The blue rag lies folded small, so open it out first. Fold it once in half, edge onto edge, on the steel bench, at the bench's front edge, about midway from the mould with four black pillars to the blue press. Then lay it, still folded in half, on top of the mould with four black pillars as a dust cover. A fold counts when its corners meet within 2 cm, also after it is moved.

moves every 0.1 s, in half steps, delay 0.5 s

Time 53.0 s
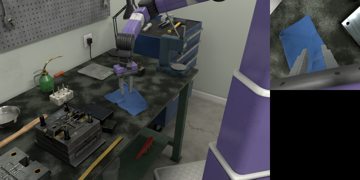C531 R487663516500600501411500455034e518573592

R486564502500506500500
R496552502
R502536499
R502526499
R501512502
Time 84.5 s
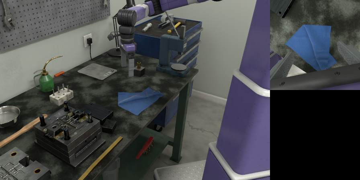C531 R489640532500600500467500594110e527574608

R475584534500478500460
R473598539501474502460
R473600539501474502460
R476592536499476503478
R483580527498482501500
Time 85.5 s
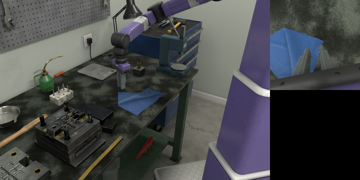C531 R480675545501600500441501581022e533584608

R502500499
hold
hold
R503500501500500500490
R503500501500500500490
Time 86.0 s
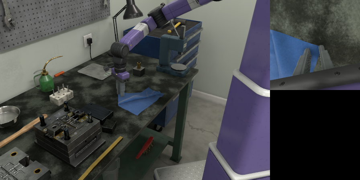C531 R479685546500600500439500580022e533588605

R503500501500500500490
R504500498500500500494
R504500498500500500494
R502500499500500500494
hold
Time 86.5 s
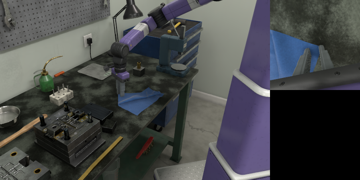C531 R479685546500600500439500580012e533588605

R503500501500500500495
hold
hold
R504492498e502504499
R506478493
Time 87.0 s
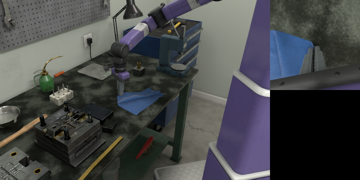C531 R479685546500600500439500579003e533588605

R507466491
R505462491
R504470494
hold
hold
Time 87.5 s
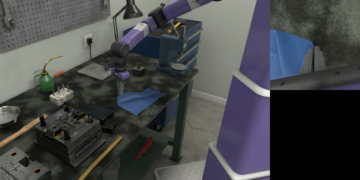C531 R479684545500600500439500579002e534589605

hold
R508478492
R514458481500502500500
R522444469500506500500
R526440459501510497500
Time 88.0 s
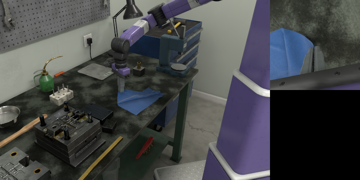C531 R480678544500600500439500579002e533586607

R532446446501518497500
R534456436500526500500
R534470432500530500500
R534486432500530500500
R535508433500530500500
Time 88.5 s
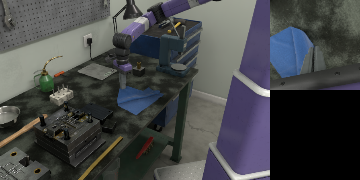C531 R483669539500600500442500581002e532584607

R534526436500530500500
R531540439500526500500e506546452
R529550445498520501500
R524562458498512501500
R517568469501506502500
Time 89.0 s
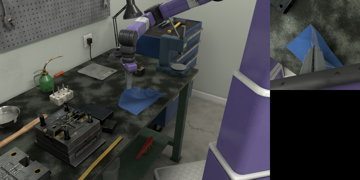C531 R492661521500600500464500593002e527584600

R512558482
R507544491
R503524497
hold
hold
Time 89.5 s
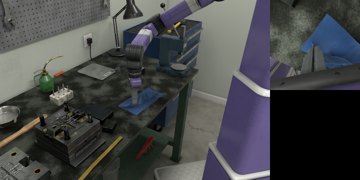C531 R499675507501600500482500598002e529595587

hold
hold
hold
R502496499500500500528
hold
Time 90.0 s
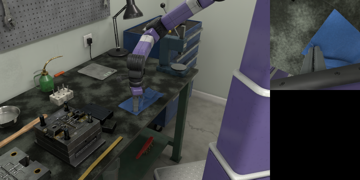C531 R500684505500600500482500598002e530600583

hold
R503498501
hold
hold
R504498490
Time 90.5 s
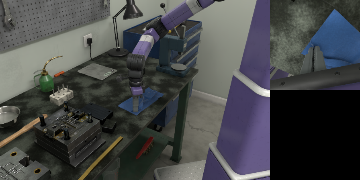C531 R500684505500600500482500598003e530599583

R507498471
R513496458
R514494455
R514482460
R510460468
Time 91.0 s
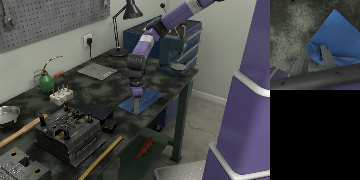C531 R500684505500600500482500598030e530599583

R507442480498496501500
R508434492500488500500
R510438504500472500500
R514446518500452500500
R518454527500438500500
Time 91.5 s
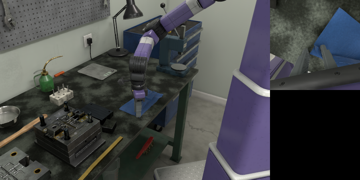C531 R503681495500600501482500598030e528600575

R517456530500436500500
R517456530499436498500
R517454532499436498500
R519454531502436499500
R519454529502436499500e491458530
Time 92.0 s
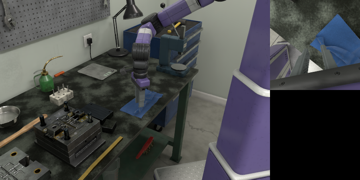C531 R505666496500600500456500590030e523592578

R517454530500434500500
R517456530500434500500
R516458528500438500500
R515460526499444498500
R514466522501454497500
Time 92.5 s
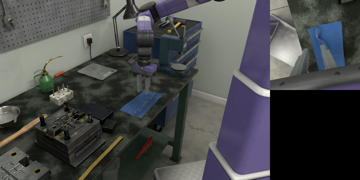C531 R509654504500600500412500548030e519579587

R511474515502464499500
R508482510500478500500
R506492504500492500500
hold
R502498499
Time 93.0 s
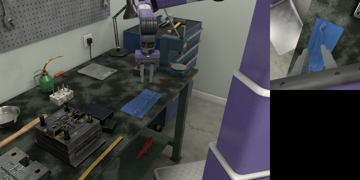C531 R513643512500600499400500492030e518567596

R502498499500500500500
R500506506500506500477
R498520516500514500500
R493538529499526498500
R490556539499538498500
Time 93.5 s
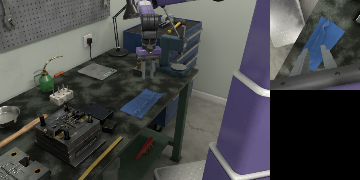C531 R514640513500600500402500479030e518563598

R488570550500548500500e545556540
R486580556500552500500e552560541
R485582558499554498500
R485582558499556498500
R487576551500548500500
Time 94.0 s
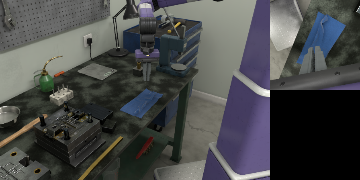C531 R513647518501600500400501493005e520566601

R492566538502534499500
R496554521500520500500
R499546509501510502500
R501536502
R502526499
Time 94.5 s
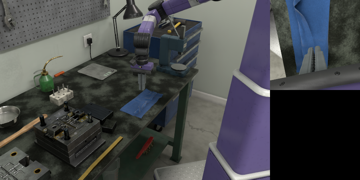C531 R508669533503600498409503542005e534581612

R500514500
R502506499
hold
R502498499500500500497
hold
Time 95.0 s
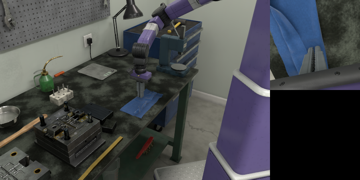C531 R507683537502600499416503554005e540589612

R502498499500500500505
R502498499500498500507
hold
R502498499500500500500
hold
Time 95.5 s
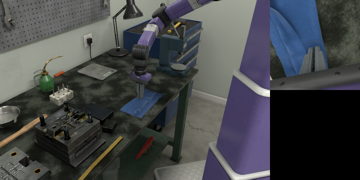C531 R507685537502600499416502554000e540590612

hold
R514498492500500500540
R526500485500500500540
R530500483500500500540
R528498484500500500540
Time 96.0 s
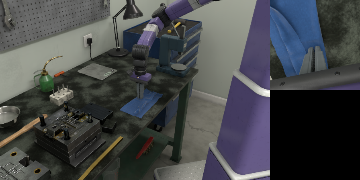C531 R507685537502600499416503554004e540590612

R529498481500500500540
R529498481500500500540
R526498485500500500534
R522498486
R513500490
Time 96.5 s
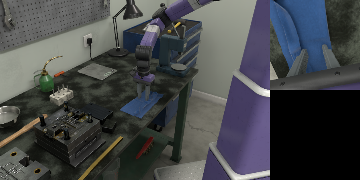C531 R512685535502600499416503554048e540591611

hold
hold
R502480499
R501458497
R497442493499494498500
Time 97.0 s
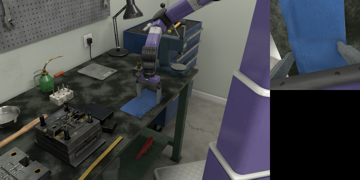C531 R518684530502600499416502554110e541593610

R493432483500486500500
R487420473501476502500
R480408463501468502500
R479400459501466502500e447448470
R481400458500466500500e451450466
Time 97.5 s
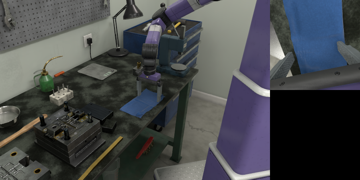C531 R518679530502600499415502553110e540592610

R481408460500468500500e454446467
R484420466501472502500e461448469
R487438473501478502500
R492454482500484500500
R496476491500492500500
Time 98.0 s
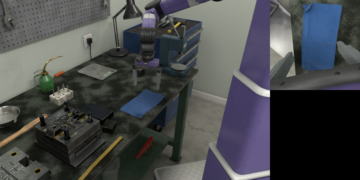C531 R513655521501600499404501530110e529580606

hold
R502498499
hold
R502500499500502500460
R499510498500512500460
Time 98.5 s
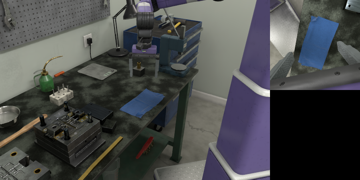C531 R509638514500600500400500508110e519567598

R497524493500526500460
R495540487500542500460
R491552484500554500460
R490560482498560501460
R490564480498564501479
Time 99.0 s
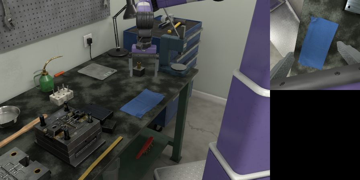C531 R509638513500600500400500510098e519567598

R490564480500566500500
R488564481500568500500e525564477
R488566481498568501500
R490564480498564501500
R491558484498556501500
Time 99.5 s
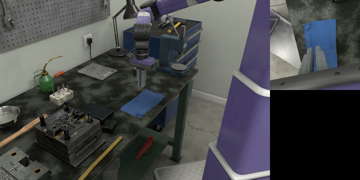C531 R506652510501600499415501553005e521577594

R493554488498544501500
R495552493500526500500
R498548496500510500500
R502538499
R503524501
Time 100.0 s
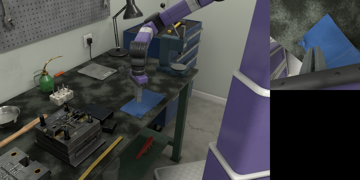C531 R503671504501600498463502593005e527594587

R503512501
R502502499
R502498499501500502497
hold
hold
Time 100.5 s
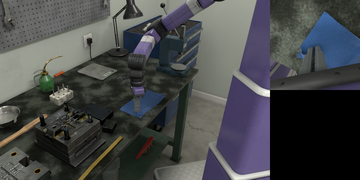C531 R502684503501600498479503598005e532601583

R502498499500500500509
hold
hold
hold
R505498487498500501540
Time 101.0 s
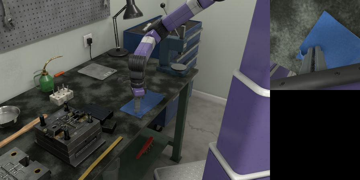C531 R502685503500600498479502598000e532602583

R508498473498500501540
R509498468500498500540
R507498471500500500526
R506498478
R505498485
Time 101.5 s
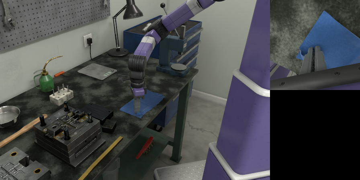C531 R502685503501600498479502598013e532602583

R503498492
hold
hold
R502480499500500500520
R503462501500498500500
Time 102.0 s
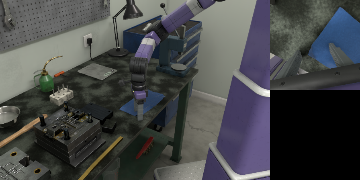C531 R503684496500600497479503598070e531602577

R501448508500490500500
R499440518500480500500
R495428530500466500500
R495418541503452501500
R494410548503446501500
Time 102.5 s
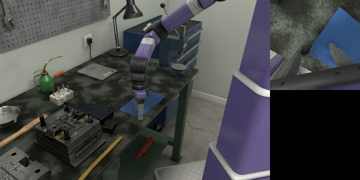C531 R504682495500600497479503598071e530602577

R494410548503444501500
R494418544502448499500e485442541
R496428538502456499500e490452534
R497444529502466499500
R499460520502476499500
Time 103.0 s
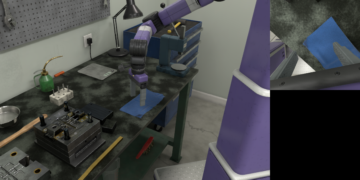C531 R502663503500600498450502587090e525592585

R500478511500488500500
hold
hold
hold
R509512511502500499460
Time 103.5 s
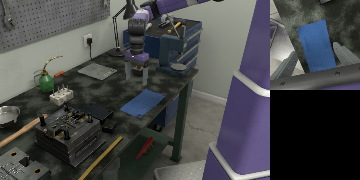C531 R500644513500600500419500559090e521576595

R518528527506500498460
R525542544507500497460
R531554554507498495460
R536564565508498494460
R538570571510498494460
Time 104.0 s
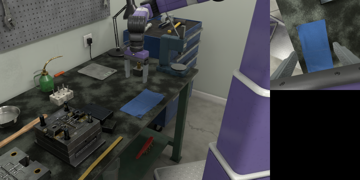C531 R500643514500600500418500557090e521575597

R539572573510498494478
R538570571510498494500
R533564560508498494500
R525556546507498497500
R515550526e519524503
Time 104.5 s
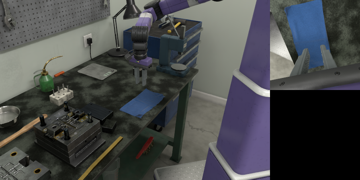C531 R508658528505600507417500556019e527579604

R506546510502500499500
R503536503
R502524499
hold
hold
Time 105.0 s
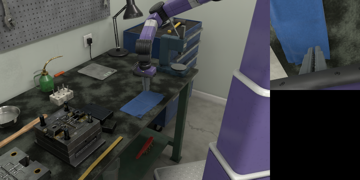C531 R516678545509599514416500554005e537586612

hold
R500498500
hold
R495498504
R490498508
